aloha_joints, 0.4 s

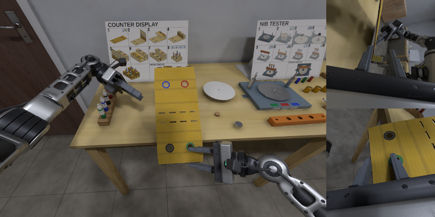R joints -16 41 -14 124 -98 45 -104, 328 -99 771, 34 84 -43, 74 4 67, 42. L joints 60 23 -44 51 -61 103 -29, 495 89 901, -42 -84 -34, -59 -3 81, 32. Torso joints 330. Base. Head 0 45. Camera 121 0 1206, 71 0 -70, 0 -100 0
[1.054, 0.396, -0.771, 0.889, -1.063, 1.793, -0.514, 0.30, -0.280, 0.724, -0.245, 2.170, -1.705, 0.794, -1.811, 0.38, 0.330, 0.000, 0.000, 0.000, 0.001, 0.780]

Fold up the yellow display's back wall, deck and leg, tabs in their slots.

[1.054, 0.323, -0.793, 0.834, -1.087, 1.742, -0.529, 0.30, -0.280, 0.724, -0.245, 2.170, -1.705, 0.794, -1.811, 0.34, 0.330, 0.000, 0.000, 0.000, 0.002, 0.780]
